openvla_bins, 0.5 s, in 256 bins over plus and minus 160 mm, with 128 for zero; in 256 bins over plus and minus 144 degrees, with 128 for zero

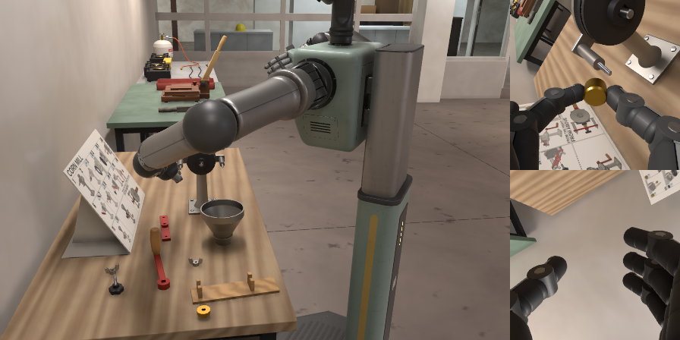R 68 -394 1810, -85 52 4, -6 -2 -100, 50, tips 0 -35 145, 23 33 146, 0 33 147, -23 33 147. L -249 -13 1353, 8 2 100, 55 83 -6, 15, tips 0 18 144, 23 -78 145, 0 -15 146, -23 -79 145. Base. Camera 696, 1 -93 -36

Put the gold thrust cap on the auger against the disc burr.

128 128 128 128 128 128 101 128 128 128 128 128 128 128 128 128 128 128 128 189 143 131 144 122 115 1 128 128 128 128 128 128 128 128 128 128 128 128 128 128 128
